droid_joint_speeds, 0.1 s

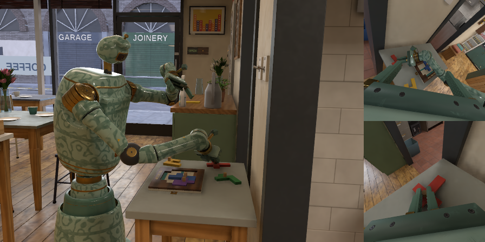R joints 56 3 -36 71 -143 74 -60, 632 58 31, 27 74 -62, 94 -35 -1, 13. L joints 78 56 -31 140 107 -84 -104, 447 125 338, 55 -67 -50, -59 -73 34, 110. Torso joints 228. Base. Camera 835 -1454 466, -23 96 -16, 97 24 2

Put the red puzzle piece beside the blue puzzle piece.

[0.02, 0.03, -0.01, 0.08, -0.02, 0.05, 0.06, 1.00, 0.00, 0.00, 0.00, 0.00, 0.00, 0.00, 0.00, 0.00, 0.000, 0.000, 0.000, 0.00]
